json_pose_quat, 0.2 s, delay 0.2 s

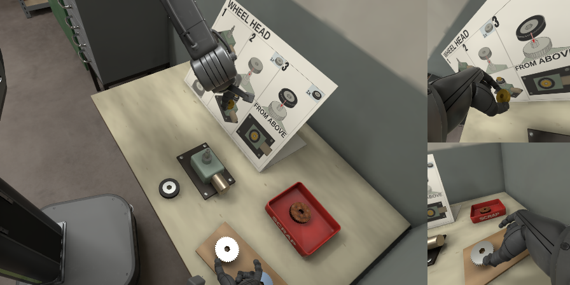R 501 -299 863, 20 73 -65, 96 -27 0, 47, tips 12 -1 105, 13 79 105, 5 37 62, -8 34 56, -18 33 50. L 574 63 954, 0 0 -100, -64 -77 0, 15, tips 13 -20 104, 13 -57 105, 6 -37 53, -8 -36 47, -18 -35 43. Base. Camera 374 -377 1458, 21 53 -82, 96 -25 9
{"right": {"position": [0.501, -0.299, 0.863], "rotation": [0.251, -0.724, -0.551, -0.331], "gripper": 0.047, "thumb": [0.012, -0.001, 0.105], "index": [0.013, 0.079, 0.105], "middle": [0.005, 0.037, 0.062], "ring": [-0.008, 0.034, 0.056], "little": [-0.018, 0.033, 0.050]}, "left": {"position": [0.574, 0.063, 0.954], "rotation": [0.001, 0.941, -0.339, 0.002], "gripper": 0.015, "thumb": [0.013, -0.020, 0.104], "index": [0.013, -0.057, 0.105], "middle": [0.006, -0.037, 0.053], "ring": [-0.008, -0.036, 0.047], "little": [-0.018, -0.035, 0.043]}, "base": [0.000, 0.000, 0.000]}

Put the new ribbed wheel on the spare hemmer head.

{"right": {"position": [0.483, -0.305, 0.863], "rotation": [0.257, -0.716, -0.556, -0.334], "thumb": [0.013, -0.001, 0.105], "little": [-0.017, 0.033, 0.050]}, "left": {"position": [0.574, 0.062, 0.954], "gripper": 0.000, "thumb": [0.016, -0.036, 0.100], "index": [0.015, -0.041, 0.100], "ring": [-0.008, -0.035, 0.047]}}
